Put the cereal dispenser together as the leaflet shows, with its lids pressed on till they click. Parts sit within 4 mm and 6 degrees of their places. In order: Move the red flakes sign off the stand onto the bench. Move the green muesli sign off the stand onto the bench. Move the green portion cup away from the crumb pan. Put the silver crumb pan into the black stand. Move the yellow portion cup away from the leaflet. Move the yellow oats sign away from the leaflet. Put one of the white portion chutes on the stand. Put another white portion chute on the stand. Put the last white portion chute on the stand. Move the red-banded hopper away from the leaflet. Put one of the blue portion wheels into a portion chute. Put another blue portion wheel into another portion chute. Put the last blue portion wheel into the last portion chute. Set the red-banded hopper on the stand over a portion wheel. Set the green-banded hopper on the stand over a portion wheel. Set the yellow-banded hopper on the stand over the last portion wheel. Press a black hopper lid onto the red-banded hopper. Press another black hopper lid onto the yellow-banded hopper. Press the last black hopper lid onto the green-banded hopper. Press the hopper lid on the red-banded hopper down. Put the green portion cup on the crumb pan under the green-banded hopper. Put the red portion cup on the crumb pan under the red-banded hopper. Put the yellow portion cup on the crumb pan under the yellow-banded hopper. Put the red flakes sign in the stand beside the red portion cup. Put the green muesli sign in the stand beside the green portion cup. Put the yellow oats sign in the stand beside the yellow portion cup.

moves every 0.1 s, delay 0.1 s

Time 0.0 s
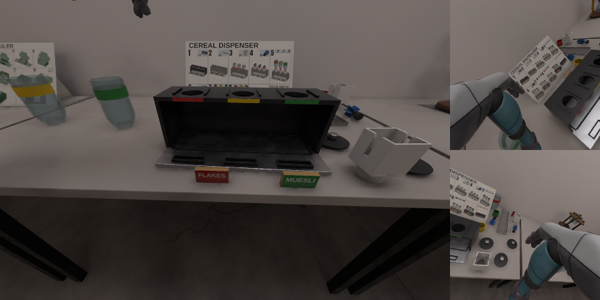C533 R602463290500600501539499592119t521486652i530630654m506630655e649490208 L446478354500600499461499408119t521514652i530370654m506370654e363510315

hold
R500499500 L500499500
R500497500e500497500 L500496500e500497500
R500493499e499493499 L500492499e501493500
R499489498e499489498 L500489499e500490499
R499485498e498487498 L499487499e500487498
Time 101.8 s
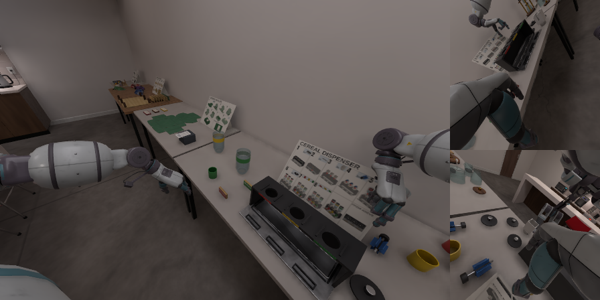C533 R635619336500600500445500416059t522503653i521612654m508554593e647535256 L443642374501598522400499508060t521497653i521388654m509446593e341549295

R490500505501520500500e504502493
R490500505500520500500e504503492
R490501505500519501500e504503493
R490502505500519501500e505503490
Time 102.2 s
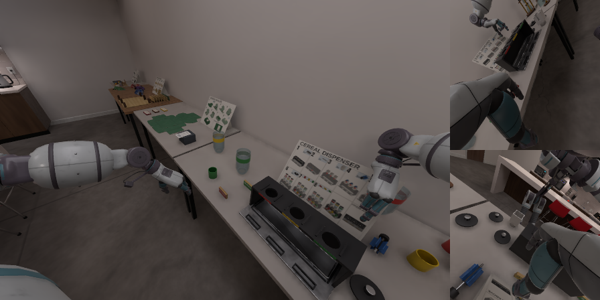C533 R631619338500600500426500433059t522503653i521612654m508554593e648535255 L443642374501598522400499508060t521497653i521388654m509446593e341549295

R490502505501519500500e506504489
R489502504501519500500e507507487
R489501505501520501500
R489502505501520501500
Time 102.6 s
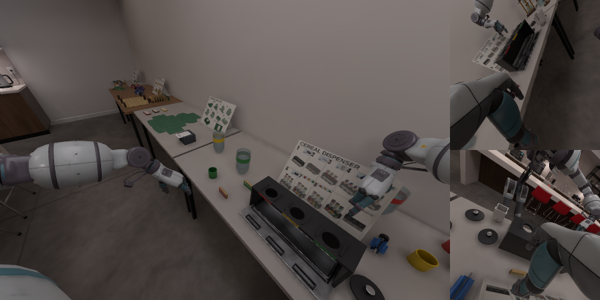C533 R627620340501600500410501457059t522503653i521612654m508554593e651537251 L443643374501598522400499508060t521497653i521388654m509446593e341550295

R489502505501519501500
R489503505500519501500
R489504505500520500500
R489504505501520500500
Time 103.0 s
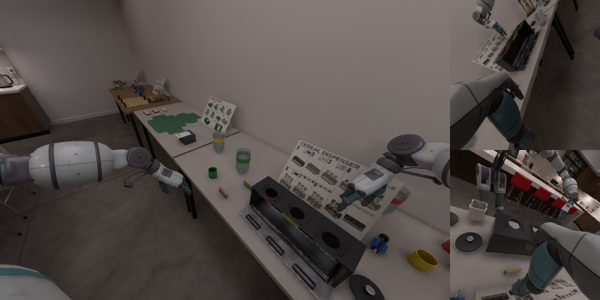C533 R622621343500600499401500484059t522503653i521612654m508554593e653539246 L443643374501598522400499508060t521497653i521388654m509446593e341550295

R488504505501519500500
R489506505501519500500e505497487
R489508505501519500500
R490509504501520500500
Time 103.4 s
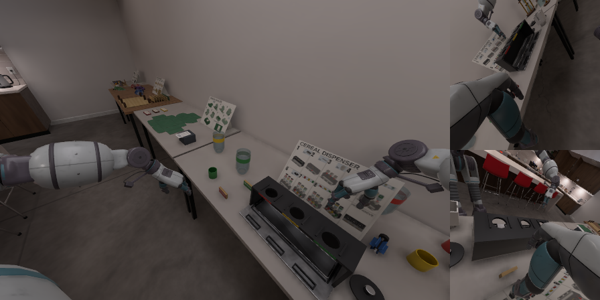C533 R617623345501600499401501513059t522503653i521612654m508554593e655538241 L443643374501598522400499508060t521497653i521388654m509446593e341550295

R491511503502520500500
R494513502502519500500
R496516501501519500500
R498517501501519500500
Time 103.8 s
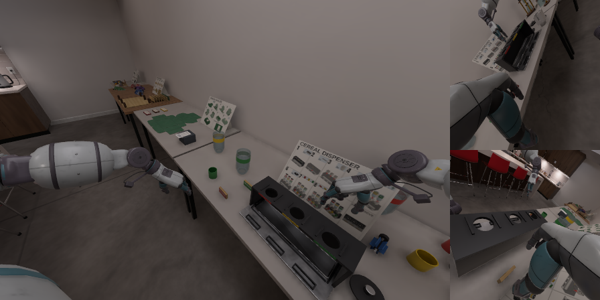C533 R614628347500600500409501541059t522503653i521612654m508554593e657538236 L443643374501598522400499508060t521497653i521388654m509446593e341550295

R499519500501519500500
R500520500501520500500
R500523499501518500500e502496494
R500526499502515500500
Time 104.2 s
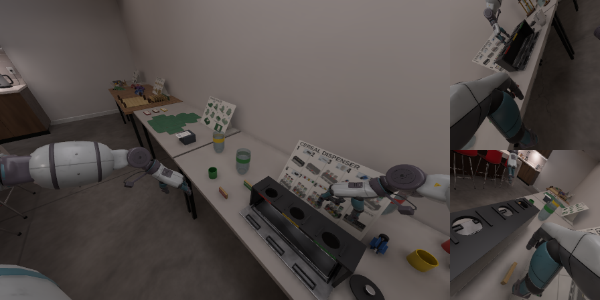C533 R613636347500600499424500566059t522503653i521612654m508554593e658538233 L443643374501598522400499508060t521497653i521388654m509446593e341550295

R500526499501510500500
R501523499
R500517499
R500509500501500499500
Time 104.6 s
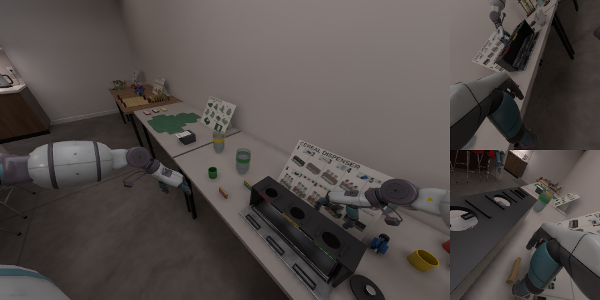C533 R613646346499600500433500574059t522503653i521612654m508554593e658538233 L443642374501598522400499508060t521497653i521388654m509446593e341549295

hold
hold
hold
hold
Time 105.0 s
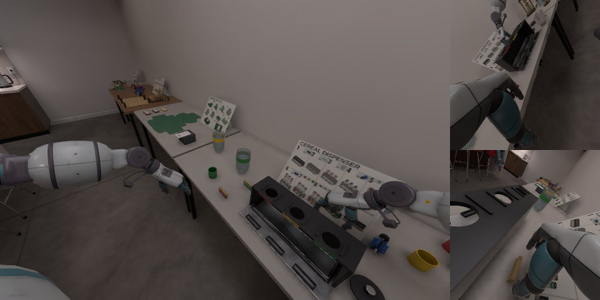C533 R613647347500600500433500574059t522503653i521612654m508554593e658539233 L443642374501598522400499508060t521497653i521388654m509446593e341549295

hold
R500508500
R500517500
R499524500
R499525500
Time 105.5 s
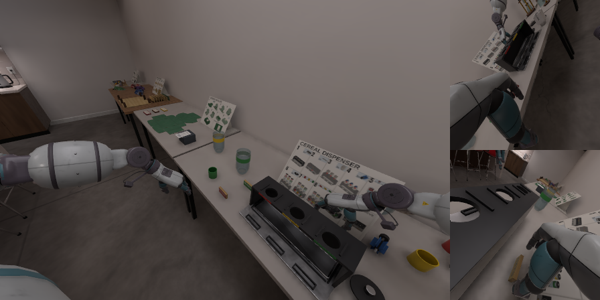C533 R614652347500600500433500574059t522503653i521612654m508554593e657542235 L443642374501598522400499508060t521497653i521388654m509446593e341549295

R500522500
R501516500500500500500
R500508500
hold
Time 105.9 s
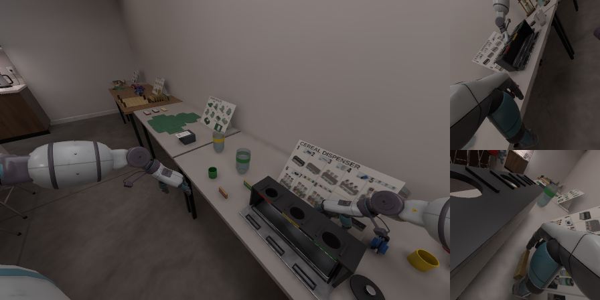C533 R613660347500600500433500574059t522503653i521612654m508554593e657547236 L443642374501598522400499508060t521497653i521388654m509446593e341549295

hold
hold
Rt500504500i500496500
Rt500507500i500493500
Ri500493500
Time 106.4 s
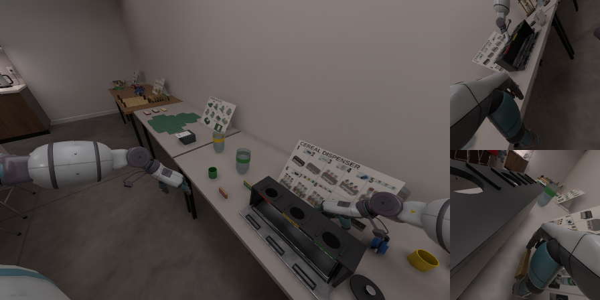C533 R613660347500600500433500574057t522505653i521610654m508554593e657547236 L443642374501598522400499508060t521497653i521388654m509446593e341549295

Rt499506500i500493500
Rt499505500i500494500
Rt500505500i500494500
Rt500505500i500494500
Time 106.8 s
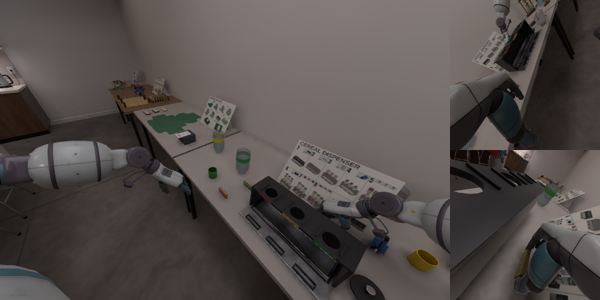C533 R613660347500600500433500574044t521513653i521601654m508554593e657547236 L443642374501598522400499508060t521497653i521388654m509446593e341549295

Rt501502500i501497500
Rt500508500i501492500m500500497
Rt501513499i502487499m500499496
Rt500515499i501486499
Rt501516499i502485499m500500496
Rm500500496
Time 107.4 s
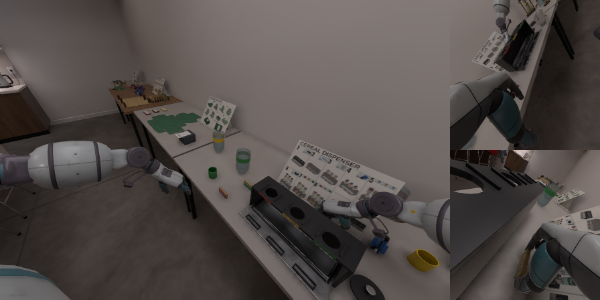C533 R613660347500600500433500574042t521514653i521599654m508554589e657547236 L443642374501598522400499508060t521497653i521388654m509446593e341549295

Rm500500496
Rm500500496
R500498500
R500490500m500500496
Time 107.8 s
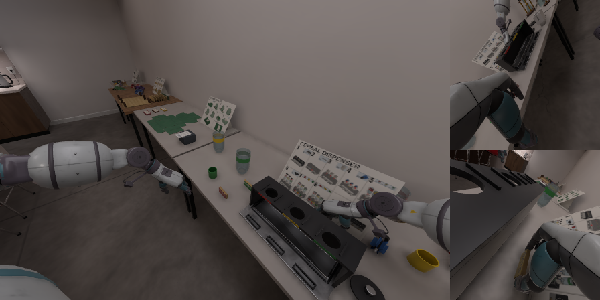C533 R613660347500600500433500574042t521514653i522599655m508554584e657547236 L443642374501598522400499508060t521497653i521388654m509446593e341549295

R501480498
R508473489m500501497
R517473478500501500500
R524479467
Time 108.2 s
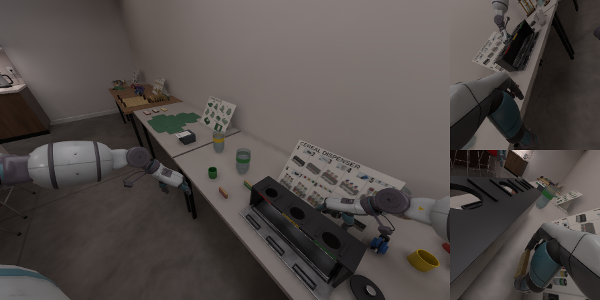C533 R615653345500600500433500574042t521514653i522599655m508554581e658542232 L443642374501598522400499508060t521497653i521388654m509446593e341549294

R529486461499502501500m500501498
R531491459499503501500
R531493459499504500500e506496453
R531495458499503500500e504503450
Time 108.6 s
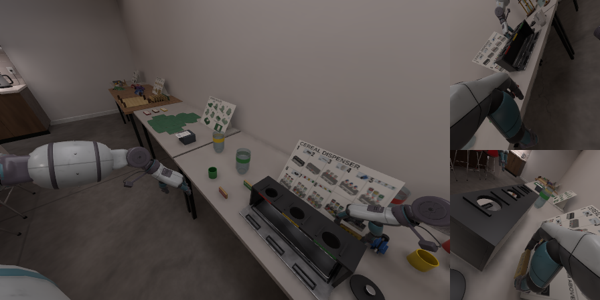C533 R626646330500600500435499576043t521514653i522599655m508556579e662540213 L443642374501598522400499508060t521497653i521388654m509446593e341549295

R531495459499503500500e502509449
R531499457499503501500e500509450
R532498459499503500500
R531501459499503500500
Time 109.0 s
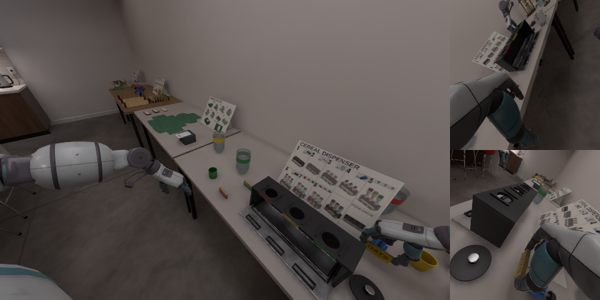C533 R639645312500600500439500579043t521514653i522599655m508556578e664543192 L443643374501598522400499508060t521497653i521388654m509446593e341550295

R528505461
R522512470
R515519481499501500500
R507521492
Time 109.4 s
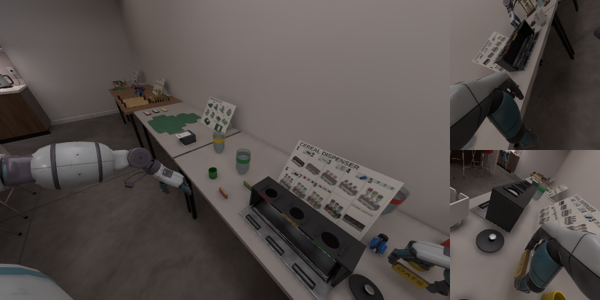C533 R651647297500600500441500581043t521514653i522599655m508556578e662545177 L443643374501598522400499508060t521497653i521388654m509446593e342550296

R502518498
R500510500
hold
hold
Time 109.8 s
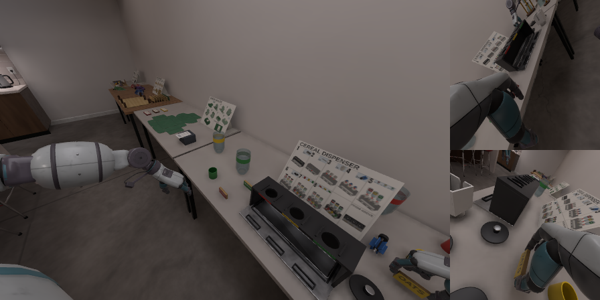C533 R653655294499600499442501581043t521514653i522599655m508556578e662547177 L443644374501598522400499508060t521497653i521388654m509446593e341550295

hold
hold
hold
hold
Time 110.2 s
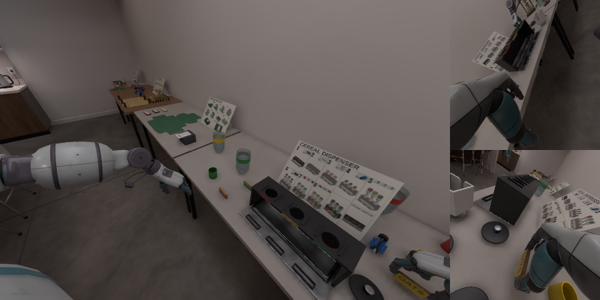C533 R653655294500600499442501581043t521514653i522599655m508556578e662547178 L443643374501598522400499508060t521497653i521388654m509446593e341550295

R501508500
R501515500501500500500
R501515500
R501509501
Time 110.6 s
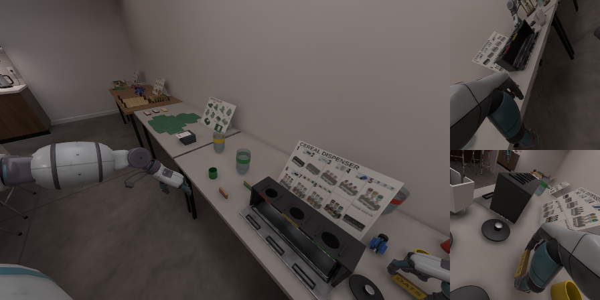C533 R653659294499600500442500581043t521514653i522599655m508556578e662547179 L443644374501598522400499508060t521497653i521388654m509446593e341550295

R500505501
R499504500
R500503499
R500502499
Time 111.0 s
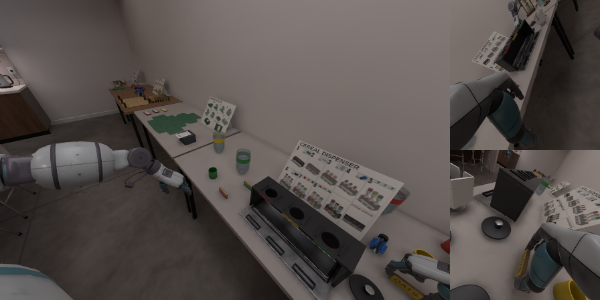C533 R653661295500600500442500581043t521514653i522599655m508556578e663548180 L443643374501598522400499508060t521497653i521388654m509446593e341550295

R500502500
hold
Rt503515499i501485498
hold
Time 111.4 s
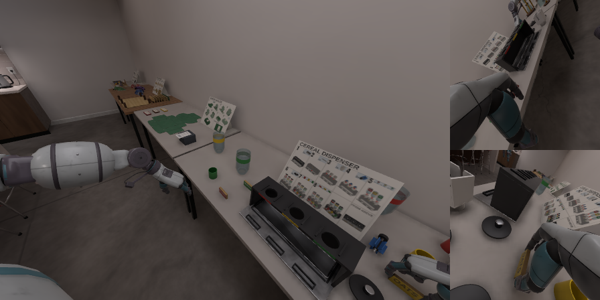C533 R653661295500600500442500581043t521514653i522599655m508556578e663548180 L443643374501598522400499508060t521497653i521388654m509446593e341550295

hold
R500501500
R500502500t500516499
hold
R500502500
hold
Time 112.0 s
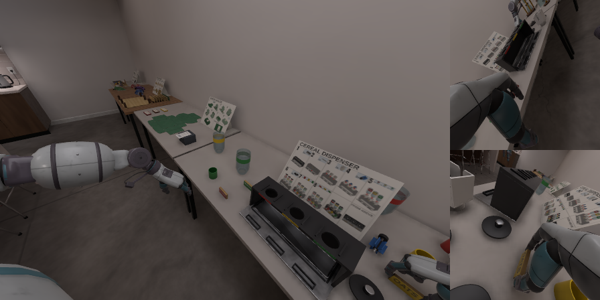C533 R653662295500600500442500581043t523514653i521598654m508556578e663548181 L443644374501598522400499508060t521497653i521388654m509446593e342550295

hold
Rt500508500i501493500
Rt500501500i500500501
Rt500499500i500501500
hold
R500501500t500499500i500500499
Rt500499500i500501500
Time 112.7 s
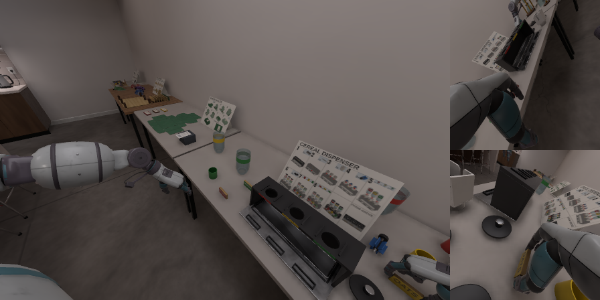C533 R653662295500600500442500581046t523512653i521601654m508556578e663549181 L443643374501598522400499508060t521497653i521388654m509446593e341550295

Rt500495500i500505500m500500501
Rt499492500i500510500m500499506
Rt499491500i500511500m500499507
Rt499495500i500507500m500500507
Rm500500507
